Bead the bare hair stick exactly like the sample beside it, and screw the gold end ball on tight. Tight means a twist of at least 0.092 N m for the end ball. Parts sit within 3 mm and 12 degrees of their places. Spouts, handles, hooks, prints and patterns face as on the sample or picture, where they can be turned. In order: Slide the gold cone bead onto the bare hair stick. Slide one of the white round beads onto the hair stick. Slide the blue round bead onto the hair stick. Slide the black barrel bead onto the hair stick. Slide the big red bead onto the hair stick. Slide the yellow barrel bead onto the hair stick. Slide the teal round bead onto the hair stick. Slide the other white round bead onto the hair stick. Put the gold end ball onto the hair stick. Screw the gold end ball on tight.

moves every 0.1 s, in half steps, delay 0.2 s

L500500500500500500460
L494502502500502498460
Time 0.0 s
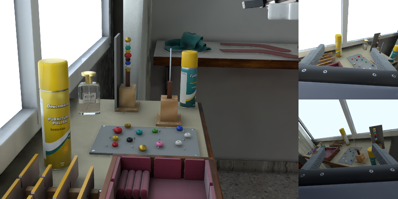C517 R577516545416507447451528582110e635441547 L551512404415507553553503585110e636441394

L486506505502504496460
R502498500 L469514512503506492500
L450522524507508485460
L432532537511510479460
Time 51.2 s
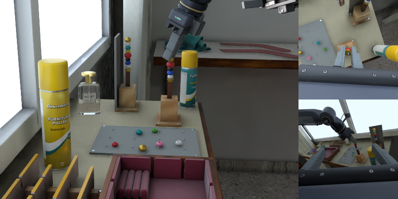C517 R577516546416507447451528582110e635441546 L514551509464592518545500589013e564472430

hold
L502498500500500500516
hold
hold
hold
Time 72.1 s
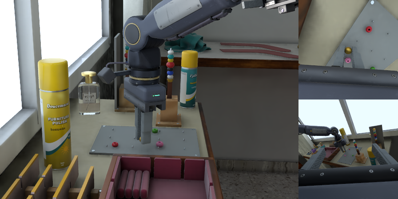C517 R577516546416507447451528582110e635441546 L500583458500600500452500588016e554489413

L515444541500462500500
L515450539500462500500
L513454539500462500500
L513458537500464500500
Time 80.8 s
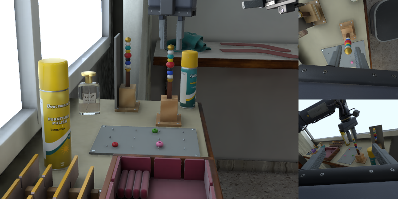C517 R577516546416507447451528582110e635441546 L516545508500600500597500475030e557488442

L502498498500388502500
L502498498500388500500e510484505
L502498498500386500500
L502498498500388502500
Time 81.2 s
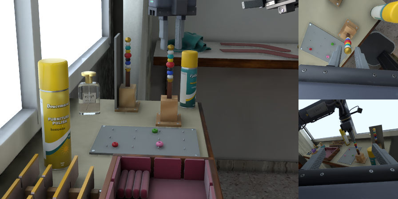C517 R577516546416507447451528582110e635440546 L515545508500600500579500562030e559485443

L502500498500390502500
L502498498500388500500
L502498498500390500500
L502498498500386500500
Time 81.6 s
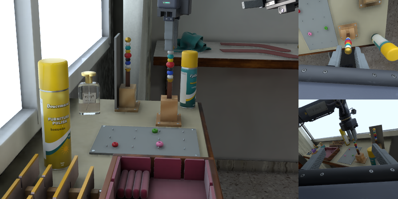C517 R577516546416507447451528582110e635440547 L515545508500600500519500598030e560483444

L502498498500388500500
L502498498500390500500
L502498498500388502500
L502498498500388502500
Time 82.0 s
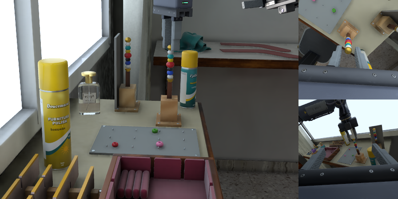C517 R577516546416507447451528582110e635440547 L515545508500600500434500575030e562480446

L504498498500388500500e515486513
L502498498500390500500
L502498498500388500500
L502498498500388500500
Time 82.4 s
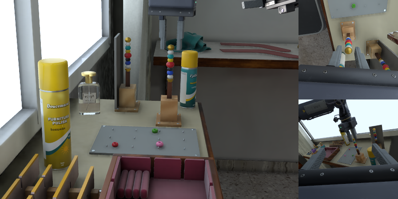C517 R577516546416507447451528582110e635440547 L516545508500600500401500514030e564478447

L502498498500414500500
L502498498500454500500
hold
hold
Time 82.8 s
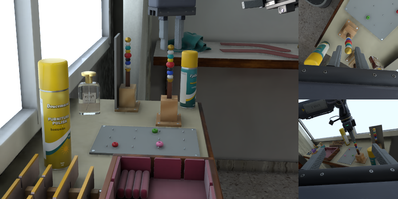C517 R577516546416507447451528582110e635440547 L515545508500600500416500446030e566476450

L502498498500502500470
hold
hold
hold
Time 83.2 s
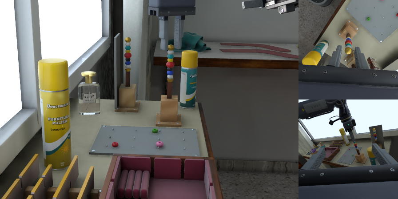C517 R577516546416507447451528582110e635440547 L515545508500600500416500446030e566476450

hold
hold
hold
hold
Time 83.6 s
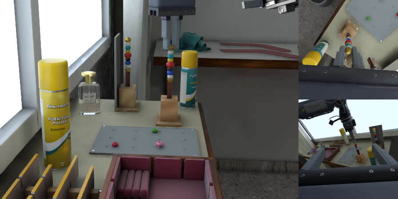C517 R577516546416507447451528582110e635440547 L515545508500600500416500446016e566476450

L502498498500524500500
L502498498500566500500
L502498498502600500500
L502498498502608500500
L502498498500610500500
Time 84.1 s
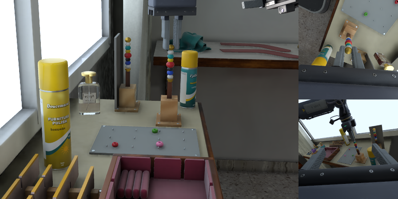C517 R577516546416507447451528582110e635440547 L515545508500600500401500485016e565477448

L502498500500610500500
L502498498502612500500
L502498498502612500500
L502498498502612500500
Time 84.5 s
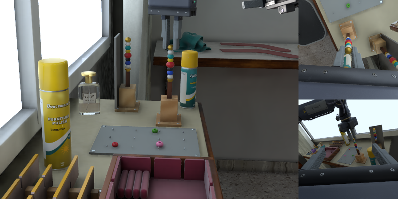C517 R577516546416507447451528582110e635440547 L515545508500600499415501552016e563479447

L502498500500612500500e496508496
L502498500500614500500
L504498500500612500500
L502498498502614500500
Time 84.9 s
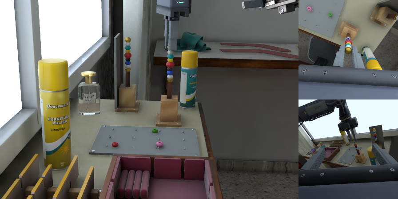C517 R577516546416507447451528582110e635440547 L515545508500600499490501599016e561482445

L502498498502610500500
L502498498502610500500
L502498498502614500500
L502498498500612500500
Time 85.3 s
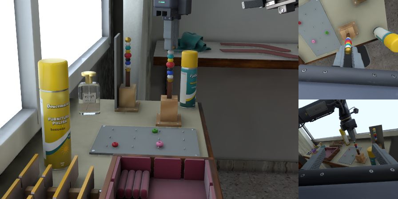C517 R577516546416507447451528582110e635440547 L515545508500600500566500575016e559484443

L502498498500610500500
L502498498500610500500
L502498498500614498500
L502500498500614500500
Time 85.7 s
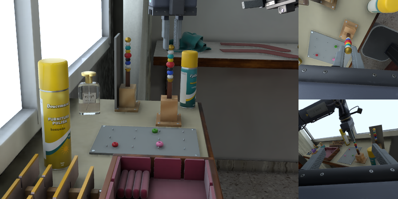C517 R577516546416507447451528582110e635440547 L515545508500600500600500505016e558487442

L502500498500612500500
L502498498500610500500
L502498498500612500500
L502498498500614500500
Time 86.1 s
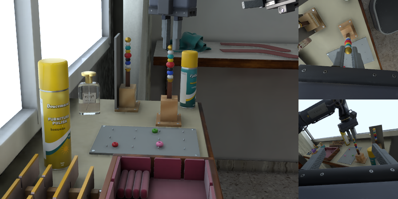C517 R577516546416507447451528582110e635440547 L515545508500600500572500431016e557489441

L502498498500614500500
L502498498500614500500
L502498498500614500500
L502498500500614500500
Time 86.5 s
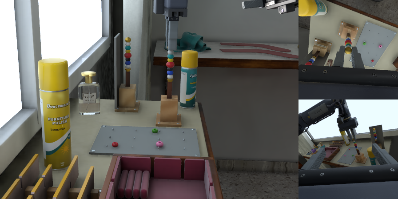C517 R577516546416507447451528582110e635440547 L515545508500600500499500400016e555491441

L502498500500612500500
L502498498500588500500
L502498498500544500500
hold
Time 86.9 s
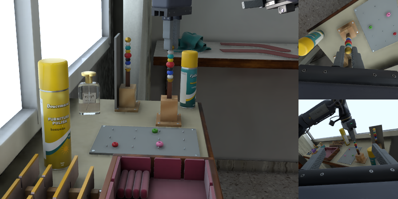C517 R577516546416507447451528582110e635440547 L515545508500600500435500424016e555493441

hold
hold
L502498498500500500514
hold
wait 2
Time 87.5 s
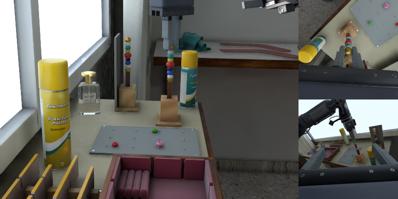C517 R577516546416507447451528582110e635440547 L515545508500600500427500432016e555493441

hold
hold
L502498498500474500500e506492498
L502498498500432500500
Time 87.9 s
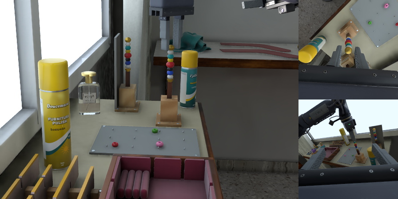C517 R577516546416507447451528582110e635440547 L515545508500600500427500432030e555493441

L502498498500402502500
L502498498500390502500
L502498498500388500500
L502498498502386500500
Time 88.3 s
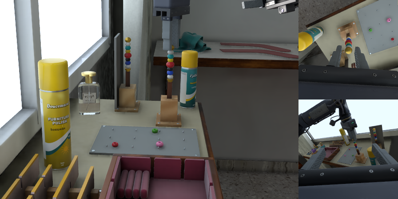C517 R577516546416507447451528582110e635440547 L515545508500600499469499405030e556491441

L502498498500386500500
L504498498500386500500
L502498498500388500500
L502498498500390502500
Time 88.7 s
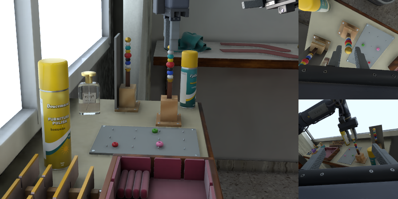C517 R577516546416507447451528582110e635440547 L515545508500600500549499413030e557489442

L502498498500388502500
L502498498500388500500
L502498498500388500500
L502498498500388500500
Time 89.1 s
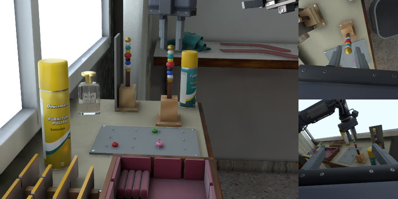C517 R577516546416507447451528582110e635440547 L516545508500600500597500475030e558487442

L504498498500388502500
L502498498500386502500e510484505
L502498498500388502500
L502498498500390500500
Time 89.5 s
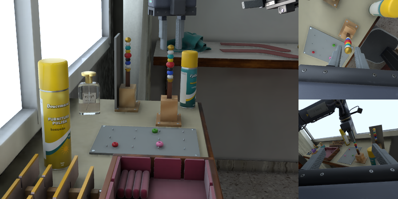C517 R577516546416507447451528582110e635440547 L516545508500600500590500544030e558486443

L502500498500388500500
L502498500502388500500
L502498498500388502500
L502498496500388500500
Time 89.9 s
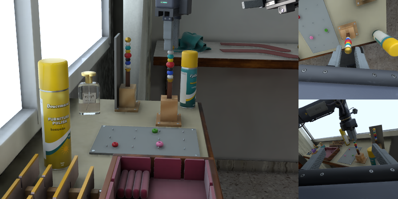C517 R577516546416507447451528582110e635441546 L515545508500600500519500598030e561483444

L502498498500386500500
L502498498500386500500
L502498500500390500500e513486513
L502498498500386500500
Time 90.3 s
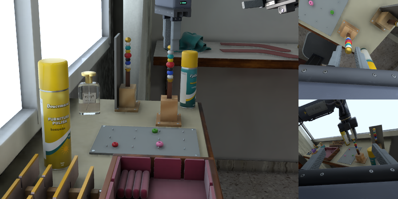C517 R577516546416507447451528582110e635441546 L515545508500600500442500582030e562480445

L502498498500388500500
L502498498500388500500
L502498498500390500500
L502498498500390500500
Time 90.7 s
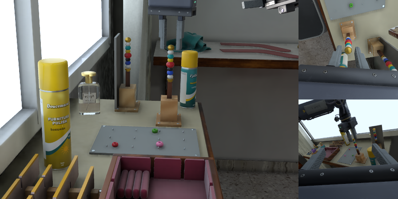C517 R577516546416507447451528582110e635440547 L515545508500600500401500513030e565478448

L502498498500414500500
L502498498500454500500
hold
hold
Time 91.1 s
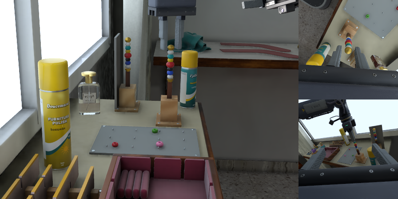C517 R577516546416507447451528582110e635440547 L515545508500600500415500448030e566476449

L502498498500502500470
hold
hold
hold
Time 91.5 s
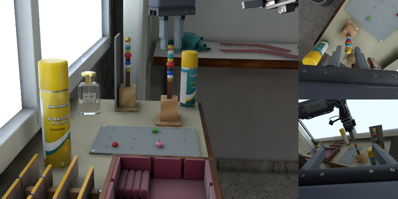C517 R577516546416507447451528582110e635440547 L515545508500600500416500446030e566476449

hold
hold
L502500498500524500500
L502500498500566500500
